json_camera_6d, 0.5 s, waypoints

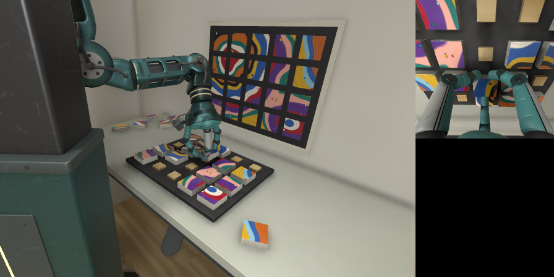R -15 44 653, -1 89 45, -33 -43 84, 42, tips 0 -17 152, 15 8 152, -46 27 153. Base. Camera 1194, 6 -91 -41
{"arm": {"position": [-0.015, 0.044, 0.653], "rotation": [-0.946, 0.134, -0.297, -0.325, -0.429, 0.843], "gripper": 0.042, "thumb": [0.000, -0.017, 0.152], "index": [0.015, 0.008, 0.152], "middle": [-0.046, 0.027, 0.153]}, "base": [0.000, 0.000, 0.000]}

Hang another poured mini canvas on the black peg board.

{"arm": {"position": [-0.016, 0.056, 0.658], "rotation": [-0.942, 0.173, -0.289, -0.336, -0.446, 0.829], "gripper": 0.027, "thumb": [0.000, -0.013, 0.149], "index": [0.008, 0.005, 0.149], "middle": [-0.032, 0.018, 0.151]}, "base": [0.000, 0.000, 0.000]}
